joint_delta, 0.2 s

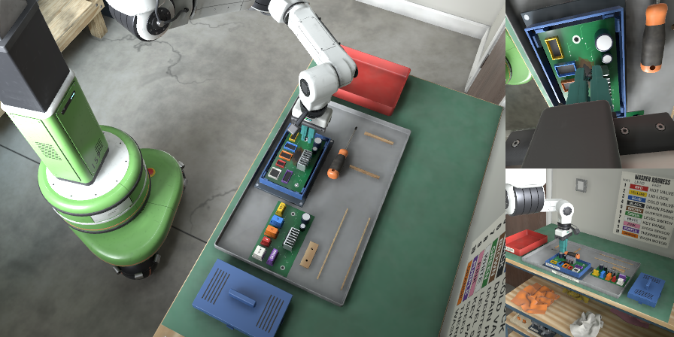R joints -58 71 98 106 -70 -88 -127, 735 10 97, 0 0 -100, 98 -22 0, 8. Torso joints 520. Base. Camera 770 -750 1187, -13 49 -86, 97 24 -1

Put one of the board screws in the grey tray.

R587495484471501494445492 B500500500
